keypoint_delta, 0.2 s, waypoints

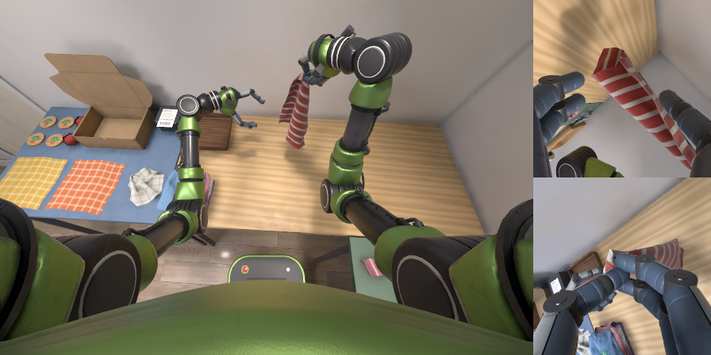R 121 376 518, -14 80 58, 81 43 -40, 0, tips 0 -2 143, 12 2 146, -12 -1 144. L -38 562 558, 82 56 9, 38 -66 64, 70, tips 0 44 146, 12 -43 146, -12 -43 147. Base. Head 0 63. Camera 829, 0 89 45, 100 0 0

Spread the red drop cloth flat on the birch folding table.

R500500500t500523485i500478487m500482489 L504504505504482510517487495t500500500i500500500m500500500 B500500500
